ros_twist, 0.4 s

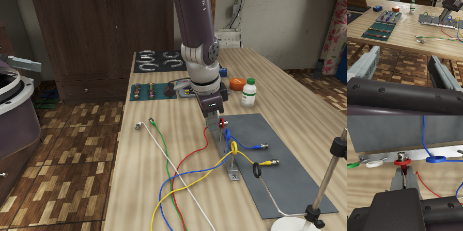R 505 -269 71, 27 -5 -96, -71 -69 -16, 8. L 302 210 175, 73 -60 -32, -66 -74 -11, 94. Camera 1 -507 423, 70 51 -51, 58 -81 -1

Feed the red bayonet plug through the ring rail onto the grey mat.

right_twist: {linear: {x: 0.008, y: -0.004, z: 0.004}, angular: {x: 0.09, y: 0.43, z: -0.03}}
right_gripper: {position: 0.000}
left_twist: {linear: {x: 0.000, y: 0.000, z: 0.000}, angular: {x: 0.00, y: 0.00, z: 0.00}}
left_gripper: {position: 0.094}
